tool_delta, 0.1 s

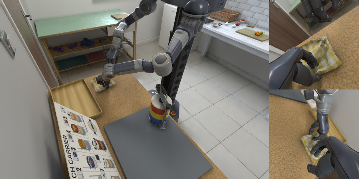R -141 616 906, 0 100 0, -42 0 -91, 29, tips 15 25 124, 23 69 125, 7 69 126, -10 41 66, -21 39 60. L -195 691 761, -1 100 1, 64 1 -77, 19, tips 15 -28 125, 24 -62 125, 6 -62 125, -10 -41 66, -21 -39 59. Base. Camera 707, 1 69 72, 100 -2 0

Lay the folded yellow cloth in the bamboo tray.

R500500500t500500500i500500500m500500500r500500500l499500499 L500498503500500500481t500492499i500504500m500504500r500500500l500500500 B500500500
